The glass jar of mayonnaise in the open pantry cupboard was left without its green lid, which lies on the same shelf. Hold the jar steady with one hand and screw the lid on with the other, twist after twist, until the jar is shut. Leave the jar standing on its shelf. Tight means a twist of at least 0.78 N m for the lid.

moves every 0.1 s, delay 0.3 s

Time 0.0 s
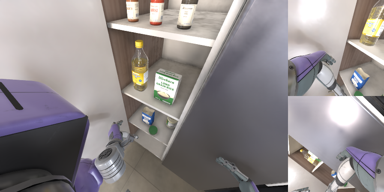C545 R570619265414506550550495587096t515488623i521606624m504606625r487607622e580584159 L480623313544575549575500434096t515512623i521394624m504394625r487393622e413594236

hold
R493500499
R482500496
R475500495
R476500495
R483500497
R492500498
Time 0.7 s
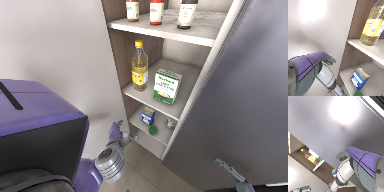C545 R564619264414506550550495586096t515488623i521606624m504606625r487607622e578584157 L480623313544575549575500434096t515512623i521394624m504394625r487393622e413594236

hold
hold
hold
Lm500502500
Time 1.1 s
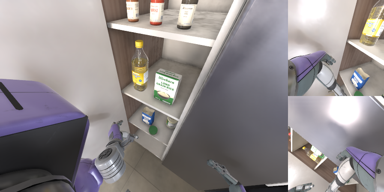C545 R560619263414506550550495586096t515488623i521606624m504606625r487607622e576584156 L480623313544575549575500434096t515512623i521394624m504394625r487393622e413594236

Li498500500m500519499r500511501
Li496500500m500544485r500542494
Li495500500m502555462r502563467
Lm502541456r503551448
Li498500500m502517469r503523456
hold
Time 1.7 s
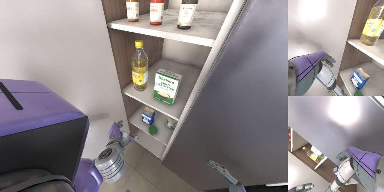C545 R560619263414506550550495587096t515488623i521606624m504606625r487607622e576584156 L480623313544575549575500434086t515512623i518395624m504428617r487423620e413594236

Lm500501494r500500492
Lm500500496
R500501500 L500501500
R500505500e504502501 L500505500e500504499
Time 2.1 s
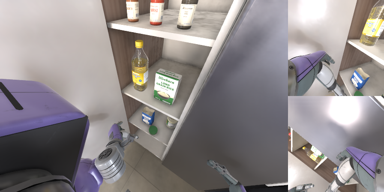C545 R560619263414506550550495587096t515488623i521606624m504606625r487607622e576584156 L480623313544575549575500434072t515512623i516395624m506456578r490460570e413594236

R500511500e507505501 L499510499e500509499
R500515499e508509501 L499515499e500513499
R500518499e508513502 L500518500500500500500e501517499
R499523500e507516503 L500523500e501519499
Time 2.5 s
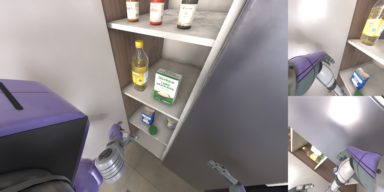C545 R559619263414506550550495587096t515488623i521606624m504606625r487607622e577583156 L480624312543576549575500434072t515512623i515395624m506456575r490460567e412594235

R500526500e506519504 L500526500e501519499
R500527500499500500500e505520504 L500527500e501519499
R500526500e504520503 L500525500e501519499
R500523501e504519503 L500523500e501519500
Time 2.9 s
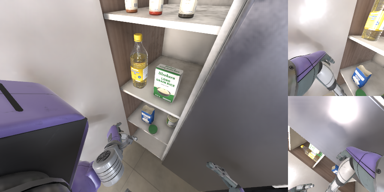C545 R558619261414506550550495587096t515488623i521606624m504606625r487607622e579582155 L479624311543576549575500434072t515512623i515395624m506456575r490460567e411594233

R500521500e504518502 L500522500e501518500
R500522500e503519502 L500522500e501519500
R500523500e503520502 L500523500e501519500
R500523500e504519503 L500522500e501519501
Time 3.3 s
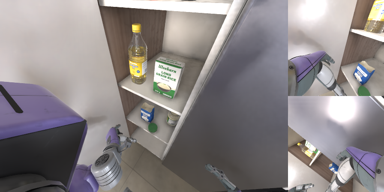C545 R557621260414506550550496587096t515488623i521606624m504606625r487607622e579581155 L477626309543576549575500434072t515512623i515395624m506456575r490460567e410592231

R500523500e504519503 L500523500e501519501
R500522500e504520502 L500522500e501519501
R501521500e503519502 L500521500e501519500
R501523500e504520503 L500523500e501519500
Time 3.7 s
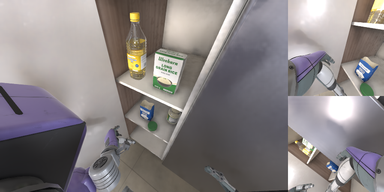C545 R556621258414506550550496587096t515488623i521606624m504606625r487607622e580580154 L476626307543576549575500434072t515512623i515395624m506456575r490460567e409591229

R500524500e504521503 L500524500e501520501
R500522501e504520503 L500523501e501519501
R500522500e504520503 L500522500e501519501
R500523500e504520503 L500524500499500501500e501519501
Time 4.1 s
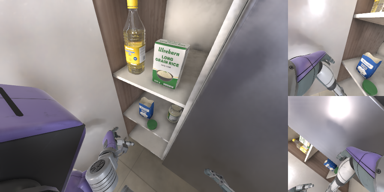C545 R554621255414506550550495587096t515488623i521606624m504606625r487607622e579577152 L475626305543576549575500434072t515512623i515395624m506456575r490460567e408588227

R500523500e504520503 L500525499e501519501
R500521500e504519503 L500526500499500501500e501519501
R500520500e505518502 L499526499498500501500e501518501
R500520500e505518502 L499526499498500501500e501519501
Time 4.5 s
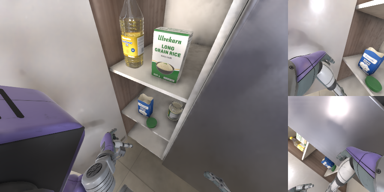C545 R553621253414506550550496587096t515488623i521606624m504606625r487607622e580577151 L473626303543576548575500434072t515512623i515395624m506456575r490460567e407588225

R500521500e506519503 L499528499498500501500e501520502
R500520500e507519503 L500527499498500501500e501520502
R500517500501500500500e507516502 L500523499498500501500e501519502
R500513500e507513502 L500518499498500501500e501517501
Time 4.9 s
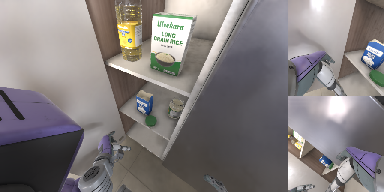C545 R551619251414506550550496587096t515488623i521606624m504606625r487607622e580574150 L471627300542578547575500434072t515512623i515395624m506456575r490460567e405585223

R500508500e506507502 L500511500e500511501
Re504502501 L499504500
hold
R500500500 L500501500
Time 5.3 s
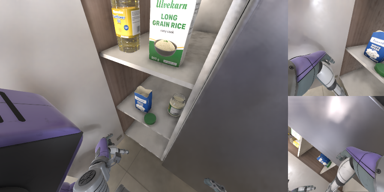C545 R550616248414506550550495587096t515488623i521606624m504606625r487607622e581570148 L470626297541580545575499434072t515512623i515395624m506456575r490460567e404582221

hold
hold
hold
L501498503502500499500
L505492512507501497500
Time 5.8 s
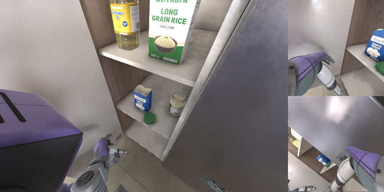C545 R549615248414506550550495587096t515488623i521606624m504606625r487607622e582569148 L469626297541580545575499434072t515512623i515395624m506456575r490460567e404582221

L510482523514502494500
L516470533521504490500
L522459537527507486500e500506513
L528448538532512483500e501507516
L535441533534517483500e501508519
